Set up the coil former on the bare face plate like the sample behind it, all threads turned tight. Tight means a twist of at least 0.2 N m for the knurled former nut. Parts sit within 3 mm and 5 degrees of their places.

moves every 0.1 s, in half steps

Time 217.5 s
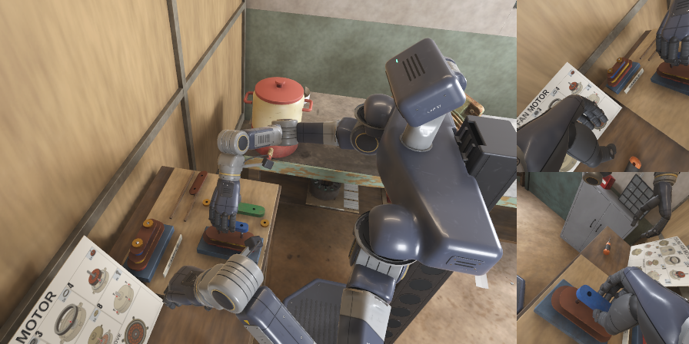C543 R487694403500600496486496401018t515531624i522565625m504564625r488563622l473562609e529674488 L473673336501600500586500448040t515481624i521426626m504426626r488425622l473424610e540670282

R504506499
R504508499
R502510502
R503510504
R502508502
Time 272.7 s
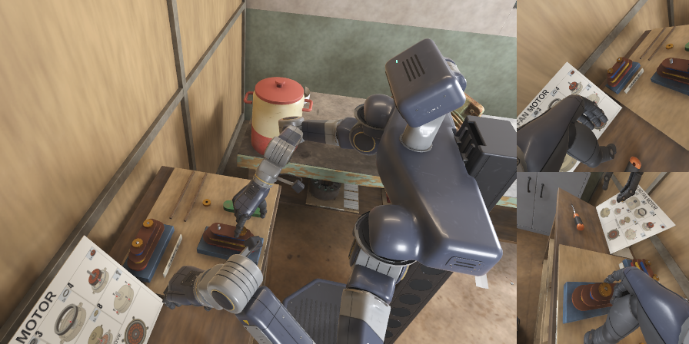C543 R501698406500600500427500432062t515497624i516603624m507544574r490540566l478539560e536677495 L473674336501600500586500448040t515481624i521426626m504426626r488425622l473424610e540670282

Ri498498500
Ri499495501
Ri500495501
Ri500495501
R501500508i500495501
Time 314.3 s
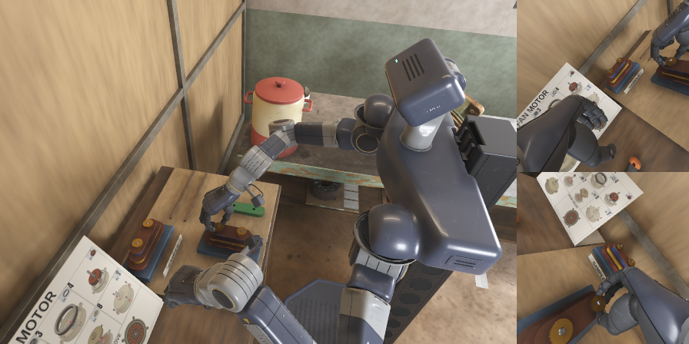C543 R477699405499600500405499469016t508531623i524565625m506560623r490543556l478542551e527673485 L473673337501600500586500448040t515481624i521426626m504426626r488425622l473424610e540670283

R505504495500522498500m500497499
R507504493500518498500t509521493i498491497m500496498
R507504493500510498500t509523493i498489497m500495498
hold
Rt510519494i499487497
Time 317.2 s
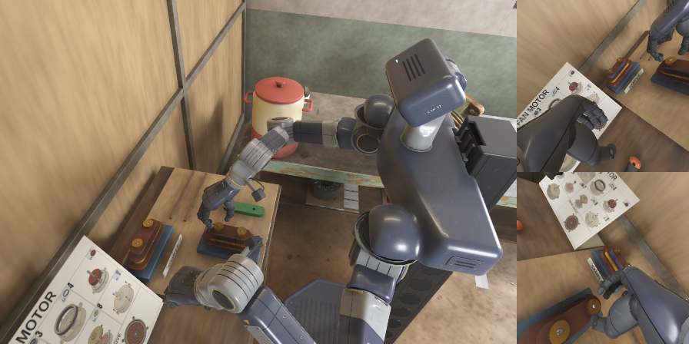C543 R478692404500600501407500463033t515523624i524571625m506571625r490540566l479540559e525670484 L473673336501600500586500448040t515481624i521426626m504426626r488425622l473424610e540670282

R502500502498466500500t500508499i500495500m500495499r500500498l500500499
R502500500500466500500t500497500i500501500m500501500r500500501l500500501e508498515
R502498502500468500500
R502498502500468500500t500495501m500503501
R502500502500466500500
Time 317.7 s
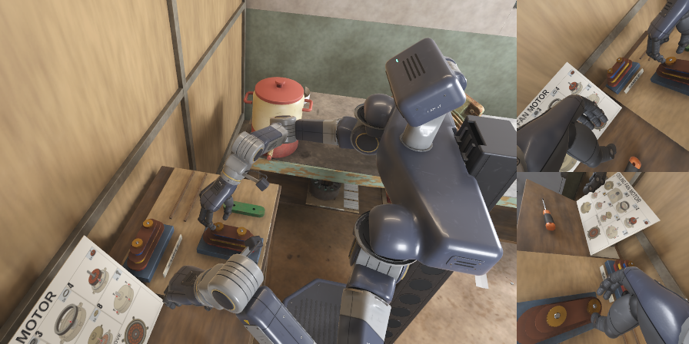C543 R478693404500600500424500435031t515524624i524570625m506570625r490540566l478539559e528671488 L473674336501600500586500448040t515481624i521426626m504426626r488425622l473424610e541670283

R502500502498466500500
R502500502498466500500
R502500502500466500500
R502500502500468500500
R502498500500470500500
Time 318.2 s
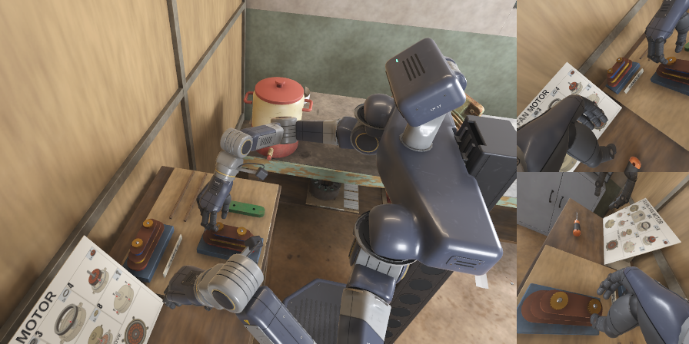C543 R477693405500600500449500414033t515523625i524570625m506571625r490540566l478539560e528672488 L473674336501600500586500448040t515481624i521426626m504426626r488425622l473424610e541670282

R502500500500472500500e496494499
R502500502500480500500
R503500504500488500500
R504504501500494500500
R504510501500498500500
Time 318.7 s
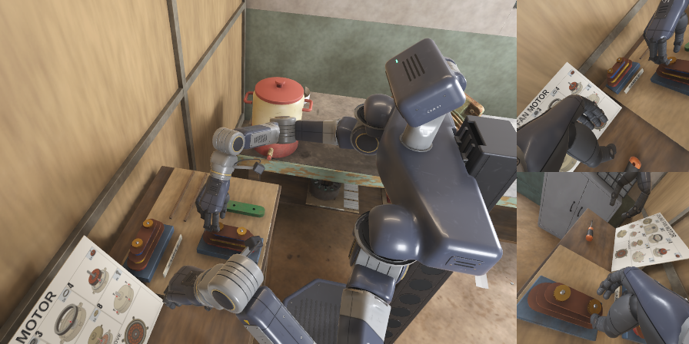C543 R478693404500600500464500407033t515523625i524570625m506571625r490540566l478539560e527671487 L473673336501600500586500448040t515481624i521426626m504426626r488425622l473424610e540670282

R502516502
R502516502
R502514502
R502510502
R502506502
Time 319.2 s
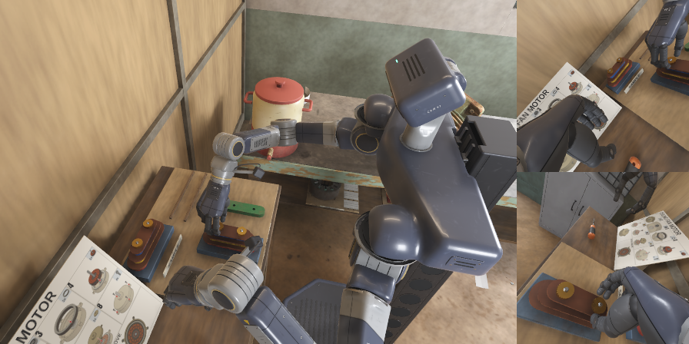C543 R478698404500600500464500407033t515523625i524570625m506571625r490540566l478539560e528673487 L473674336501600500586500448040t515481624i521426626m504426626r488425622l473424610e540670282

R502504502
hold
hold
hold
Rt500506500i500495500m500495500
hold
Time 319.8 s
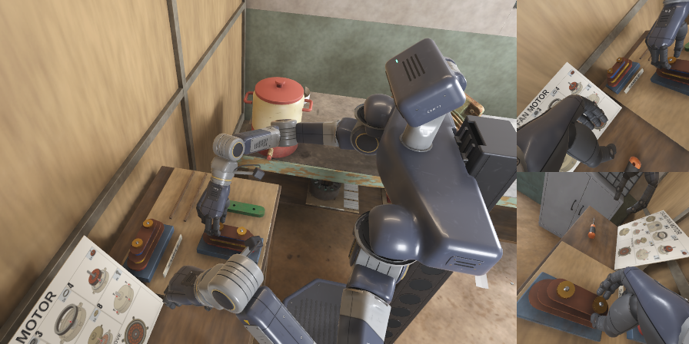C543 R478698404500600500464500407028t515525625i524568625m506569626r490540566l478539560e529674487 L473674336501600500586500448040t515481624i521426626m504426626r488425622l473424610e540670282

Rt500506500m500494500
Rt500505500i500495500m500494500
Rt500500499i500495500m500497500
Ri500498500m500500499
Rt500510498i499497499m500495498r500500499l500500499
Rt501520495i499494498m500491497r500500497l500500497
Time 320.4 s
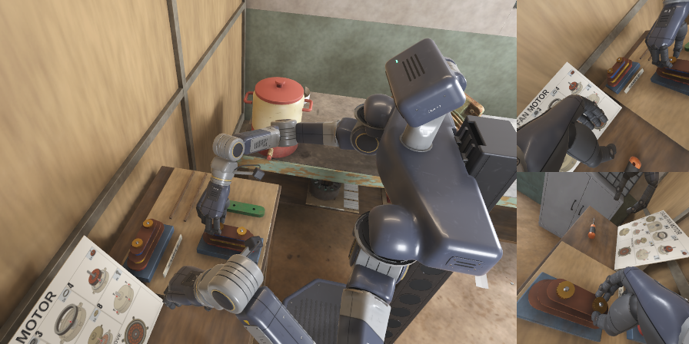C543 R478698404500600500464500407021t515528624i524564625m506565625r490540566l478539559e529674487 L473674336501600501586500448040t515481624i521426626m504426626r488425622l473424610e540670282

Rl501500497
Rt502517495i499493498m499491497r500500497
Rm499491496r500500497l501501498
Rl501501498
Rr500500497l500500498
Rr500500497l500500498
hold
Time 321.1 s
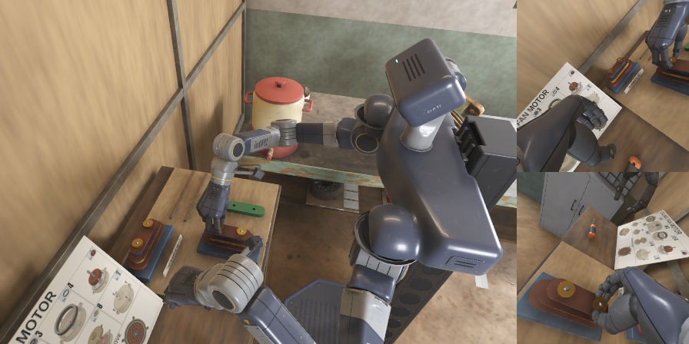C543 R478698404500600500464500407020t515529624i524564625m506564625r490540560l479540554e529674487 L473673336501600500586500448040t515481624i521426626m504426626r488425622l473424610e540670282

R502498502500504500500r500501497l500501498
R502498502500510500500
R502500502500520500500
R502500502500530500500t502518494i499492497m500490496r500501499l500501499
R500502502500534502500t503520494i498491497m500489496l500501499
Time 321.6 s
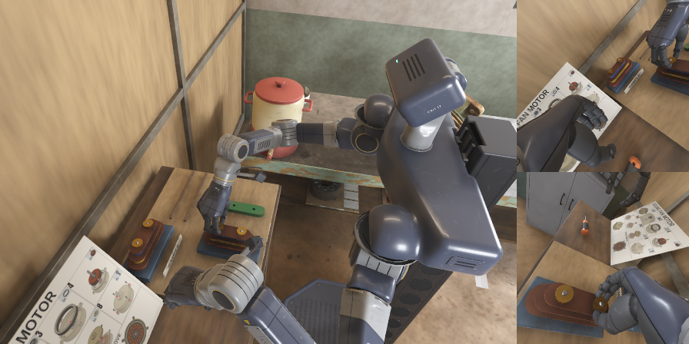C543 R478698404501600500451500413020t513529624i524563625m506565626r490541557l478541552e529674488 L473673336501600501586500448040t515481624i521426626m504426626r488425622l473424610e540670282

R500502502500536502500t505523492i498490496m500488495r500501499e503498506
R500502502500536500500t506523492i498491497r499501499
R500504502500536500500
R500504502500532500500t507523492r500501499
R500504502500528500500
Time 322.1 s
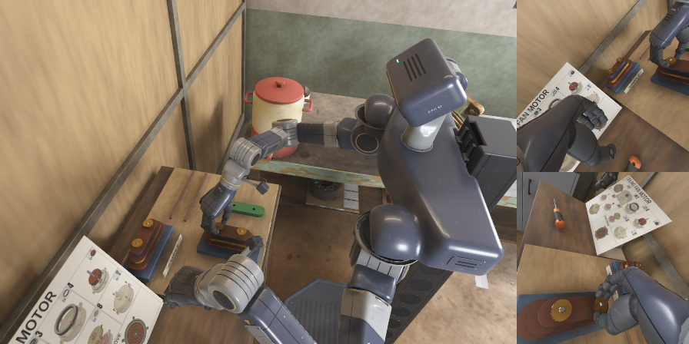C543 R478699404500600500426500433019t512529624i524563625m507565625r490542556l478542551e530674488 L473673336501600500586500448040t515481624i521426626m504426626r488425622l473424610e540670283

R500504502500528500500
R501504504500526500500
R501504504502526500500t509523492m499488495
R500504502502526500500e491494491
R500504502500526500500
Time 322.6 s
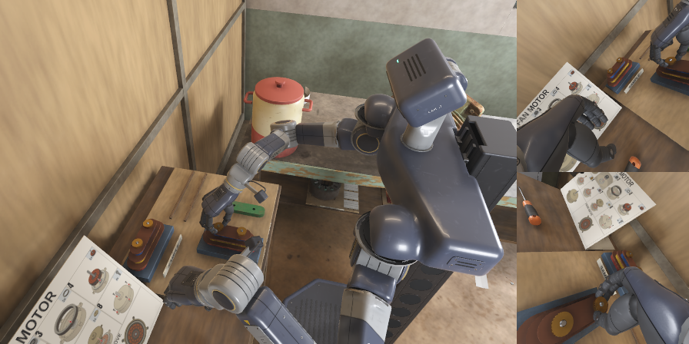C543 R478699404500600500412500453019t513529624i524563625m507565625r490543556l478542551e528674486 L473674336501600501586500448040t515481624i521426626m504426626r488425622l473424610e540670282

R503504504500526500500
R503504504500524500500
R500504502502520498500
R500504502502514498500
Rt510523492i498490497
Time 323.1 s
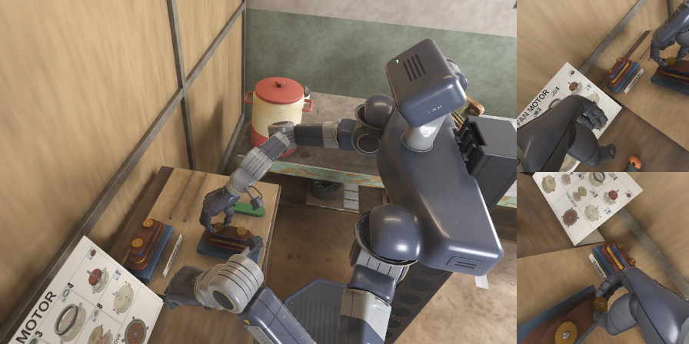C543 R478699404500600500404500471020t513529624i524563625m507565625r490543556l478542551e526674483 L473673336501600500586500448040t515481624i521426626m504426626r488425622l473424610e540670282

hold
hold
R503500506t501511497i499496499m499494498
R503496506t494499500i500501500m500500501
Rt493497500i500502500m500502500
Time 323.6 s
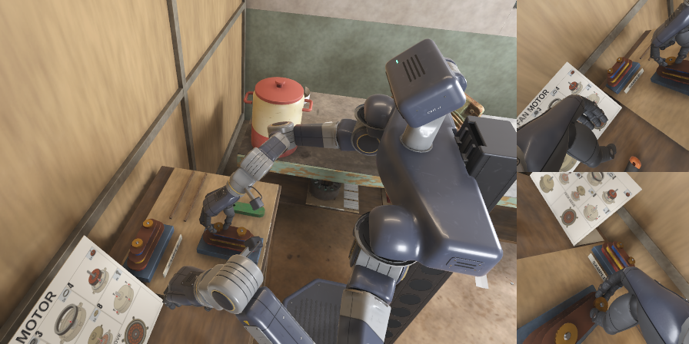C543 R478699404500600500404500471019t520530624i524562625m506565625r490543556l478542551e526674483 L473674336501600501586500448040t515481624i521426626m504426626r488425622l473424610e540670282

R503498506500498500500t494496500i500503500m501503500
R503498504500488500500t497497500i500504500m500504500
R502498502500476500500t499496500i500505500m500504500r500499502l500499501
R502500502500462500500t501497500i500505500r500498506l501498505e511498521
R502500502500450500500r500499504l500499503
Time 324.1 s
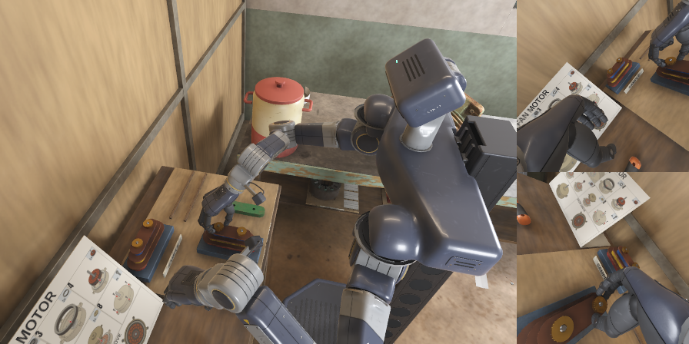C543 R477698404500600500409500459030t514524624i524568625m507570626r490542557l478541552e528674485 L473673336501600500586500448040t515481624i521426626m504426626r488425622l473424610e540670283

R502498502500444500500r500499503l501499505
R502498502498444500500r500499505l500499504
R502500502498444500500i499500500
R502500500500446500500r500500504l500499502
R502498502500456500500e496492499
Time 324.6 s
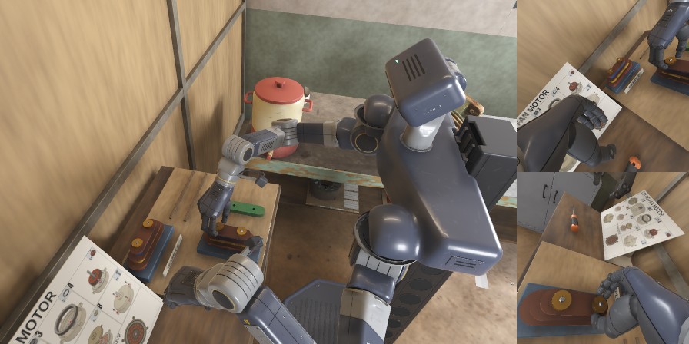C543 R477698404501600500446500416033t515523624i524571625m507571625r490540565l478539559e529674488 L473673336501600500586500448040t515481624i521426626m504426626r488425622l473424610e540670282

R504498501500468502500l501500501
R502498502500484502500
hold
hold
hold
Rt500504500i500496500m500495500
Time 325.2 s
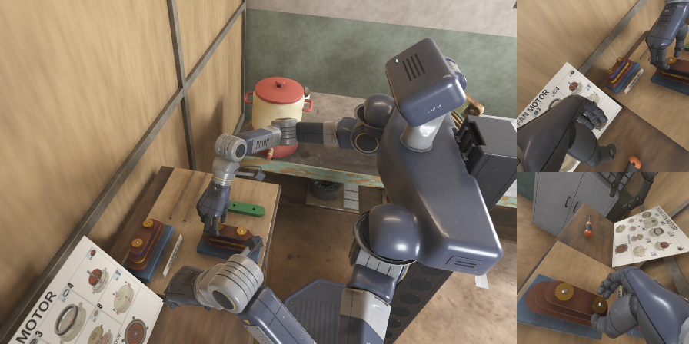C543 R477698404500600500459500409033t515523624i523571625m507571625r490540566l479539559e529673488 L473674336501600500586500448040t515481624i521426626m504426626r488425622l473424610e541670282

hold
Rt500504500i500496500m500494500
Rt500504500i500496500m500494500
Rt500504500i500496500m500497500
Rt500499500i500496500m500500499
Ri500498500
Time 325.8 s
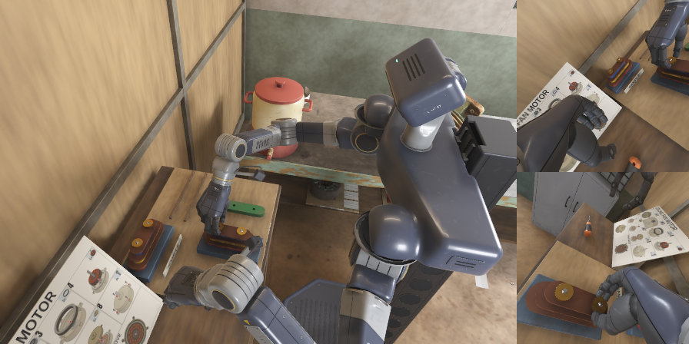C543 R477698404500600500459500409024t515526625i524564625m507565626r490540566l479539559e529673488 L473674336501600500586500448040t515481624i521426626m504426626r488425622l473424610e541670282

Rt501512497i500496499m499492497r500500499l500500499
Rt502523493i499491497m499487496r500500497l500500497
Rt502523493i499490497m499487496
Rr500500497l501500497
Rr500500497l501501498
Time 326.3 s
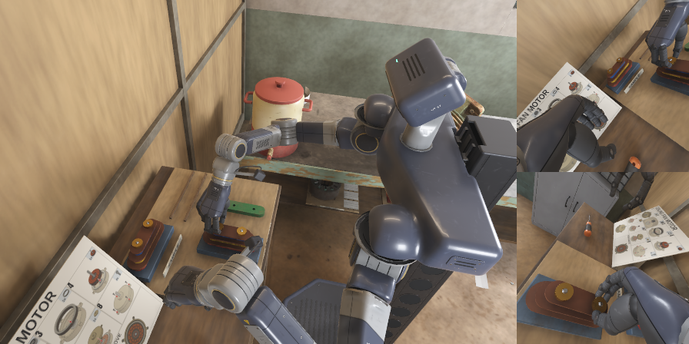C543 R477698404500600500458500409019t515529624i524563625m506563625r491540562l479539556e529673488 L473673336501600500586500448040t515481624i521426626m504426626r488425622l473424610e541670282

Ri498491497l501501498
Rr499500497l500500498
hold
R504500501500504500500r500501497l500500498
R504500501500510500500
R502502502500520500500
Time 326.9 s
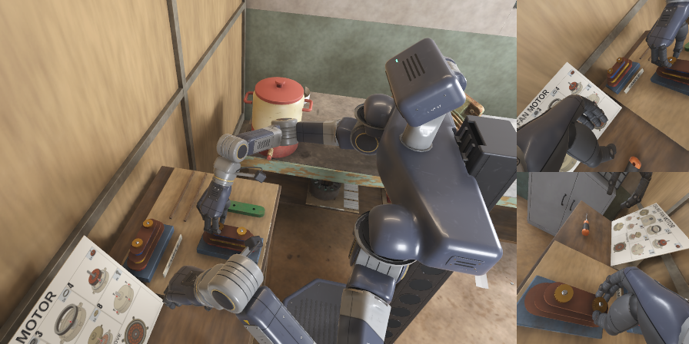C543 R477698404500600500453500412019t514529624i524563625m506563626r490541558l479540553e529673488 L473674336501600500586500448040t515481624i521426626m504426626r488425622l473424610e541670282

R502504502500530500500m500488495r499501498l500501499
R502506502500534500500t503523493i498491497
R502508502500536500500t505525491i498489497m500486494r499501499l500501499e503502504
R503510504500536500500t507528489i498488496m499484493r500502499l500501499e500500502
R501510504500532498500t509530488m499483492
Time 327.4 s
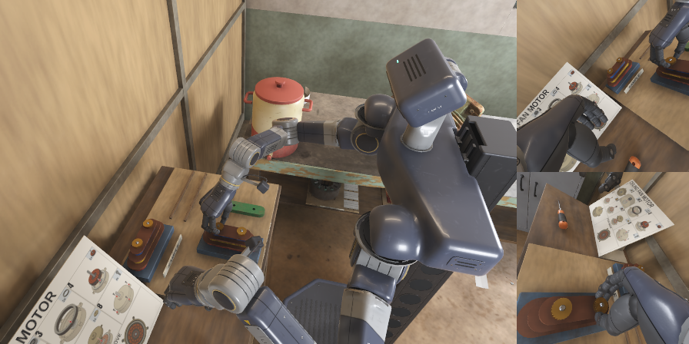C543 R478699404499600499428499430018t509529623i524561625m507564625r490543556l478542551e530674489 L473673336501600501586500448040t515481624i521426626m504426626r488425622l473424610e540670282

R501508504502528498500t511530489
R501508504502526498500
R501508506500528500500
R501508506500528500500t515530488
R501508506502528498500
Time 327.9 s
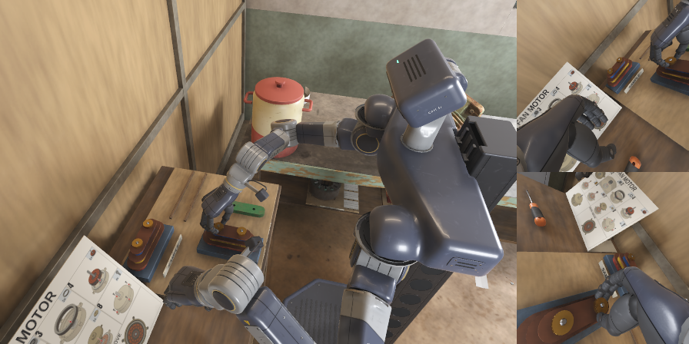C543 R478699404499600499414499449018t506530623i524560624m508564625r490543556l478542551e529674487 L473673336501600501586500448040t515481624i521426626m504426626r488425622l473424610e540670282

R501508506502528498500t518530488m498481492
R501508506502526498500
R504508499500522498500t517529488i497486495m498484493
R506508499500516500500e495496493
Re498496498
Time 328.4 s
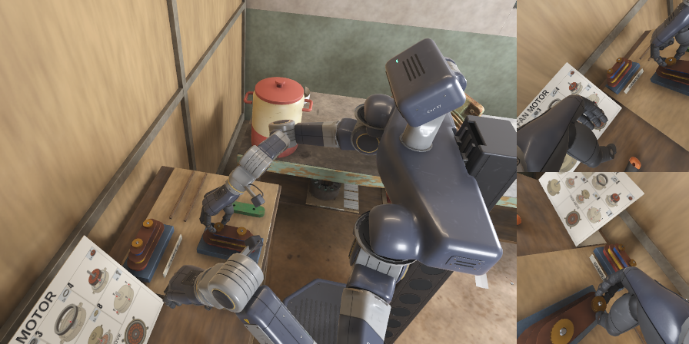C543 R477699405499600499406499466016t509531623i525563625m505561624r490543556l478542551e527674485 L473673336501600500586500448040t515481624i521426626m504426626r488425622l473424610e540670283

hold
Rt518529489m500487494
hold
R506504497t510515496i497492498m500494497
R505500495t499500500i500499500m501500500
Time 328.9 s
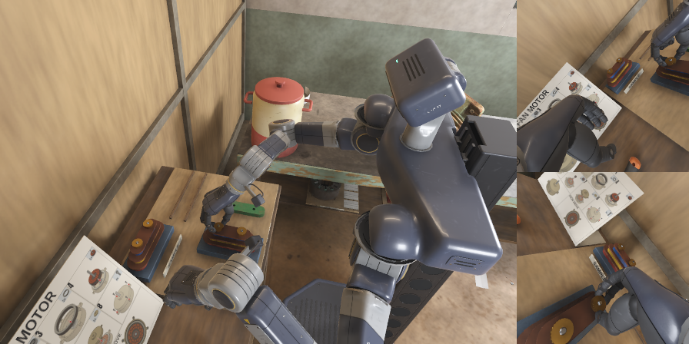C543 R477699405499600500406499466016t510531623i525564625m505560624r490543556l478542551e527673485 L473673336501600500586500448040t515481624i521426626m504426626r488425622l473424610e540670283

R505496495502500498500t499498500i500501500m500502500
Rt500497500i500502500m500502500
R506498497500494500500t501497500i500503500m500503500
R504498499500484500500t503494500i500506500m500507500r500499502l500499501
R502498502500470500500t505494501i499504500m501508500r500496504l501497503
